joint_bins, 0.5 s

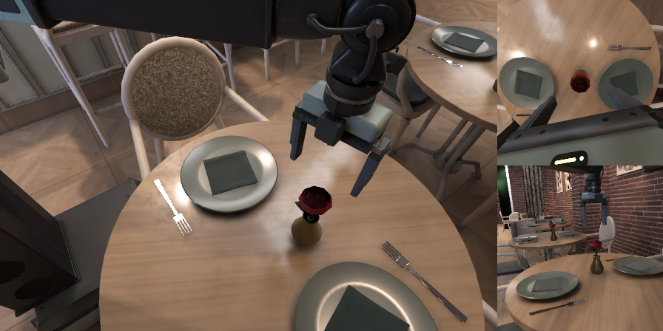R joints 52 278 0 -90 -66, 541 -628 979, 0 0 -100, 24 -97 0, 110. Torso joints 736. Camera 265 -803 1359, 35 53 -77, 82 -57 -2

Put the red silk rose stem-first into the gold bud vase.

done
